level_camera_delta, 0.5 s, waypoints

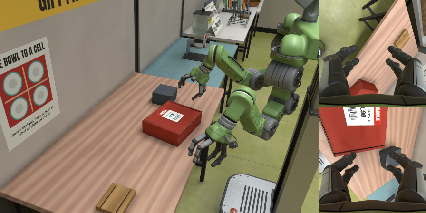R 167 665 1287, -40 88 24, -74 -47 48, 76, tips 19 -46 147, 18 46 147, -18 46 147, -18 -46 147. L 175 680 788, -45 88 -15, -83 -47 -29, 70, tips 19 43 147, 18 -43 146, -18 -44 146, -18 43 147. Base. Camera 830, 1 51 86, 100 -3 0

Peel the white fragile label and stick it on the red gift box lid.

R525485515505500506499t500500500i500500500m500500500r500500500 L499500500500500500499t500501499i500500500m500500500r500500500 B500500500
